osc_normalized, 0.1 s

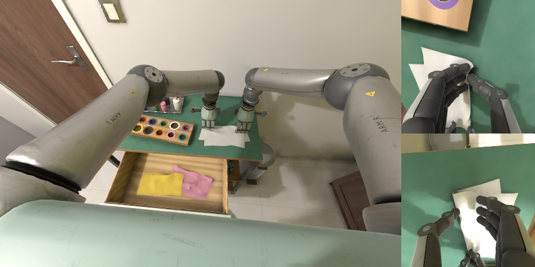R 628 -167 835, -3 0 -100, -100 -1 3, 31, tips 0 -25 145, 23 24 146, 0 23 146, -23 24 147. L 634 7 825, 0 -1 -100, 100 -1 0, 0, tips 0 7 144, 23 -6 145, 0 -11 147, -23 -5 145. Base. Head 5 56. Camera 128 5 1492, 55 5 -83, 9 -100 0

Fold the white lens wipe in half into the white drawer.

[-0.001, -0.003, -0.001, 0.000, 0.000, 0.000, 0.50, 0.000, 0.000, 0.000, 0.000, 0.000, 0.000, 0.000, 0.000, 0.000, 0.000, 0.000, 0.000, 0.000, 0.000, 0.000, 0.000, 0.000, 0.000, 0.99, 0.000, 0.000, 0.000, 0.000, 0.000, 0.000, 0.000, 0.000, 0.000, 0.000, 0.000, 0.000, 0.000, 0.000, 0.000, 0.000, 0.000]
